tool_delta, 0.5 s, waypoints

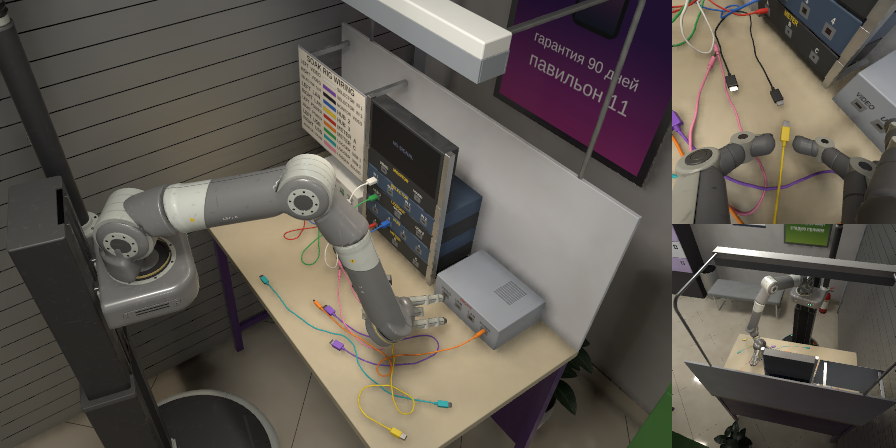R 151 1279 1016, 14 70 70, 99 -13 -7, 20, tips 0 -23 158, 30 125 157, 0 21 160, -30 125 157. Camera 1338, 0 69 73, 100 0 0

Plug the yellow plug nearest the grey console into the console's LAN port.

R476505541483499516499t500500501i500500500m500500500r500500500
